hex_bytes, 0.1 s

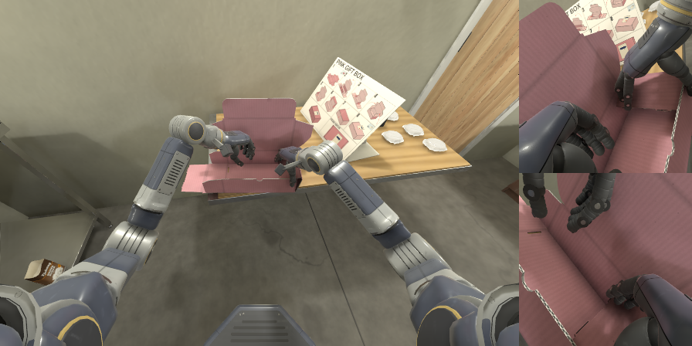R 92 526 468, -5 99 13, -38 -13 91, 96, tips 15 -11 122, 21 106 124, 4 106 125, -13 106 121, -28 104 102. L -49 470 472, 18 98 6, -69 17 -70, 24, tips 15 -28 124, 21 -66 125, 4 -67 126, -12 -68 122, -28 -70 109. Base. Head 0 49. Camera 1365, 0 75 66, 100 0 0

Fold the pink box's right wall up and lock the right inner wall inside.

8008008008008008001908008008008008008008008008008008008008008008007DC7EE91277D7D68B6BE3800800800800800800800800800800800800800800800800800800800800
